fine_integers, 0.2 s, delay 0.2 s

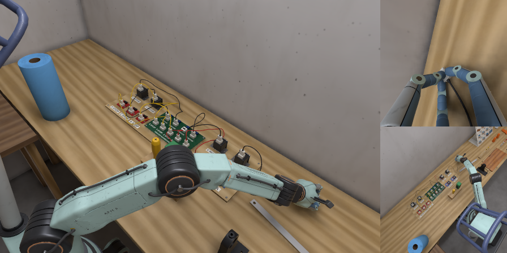R 681 -463 874, 74 -31 -60, -55 24 -80, 6, tips 0 -4 144, 14 4 144, -15 4 144. Base. Camera -23 -457 1679, 55 48 -69, 69 -72 4
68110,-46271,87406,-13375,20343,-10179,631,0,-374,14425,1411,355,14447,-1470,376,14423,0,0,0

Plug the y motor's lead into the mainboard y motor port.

68114,-46271,88213,-13401,20380,-10107,0,0,743,13789,-577,-234,13350,409,-234,13411,2,1,0
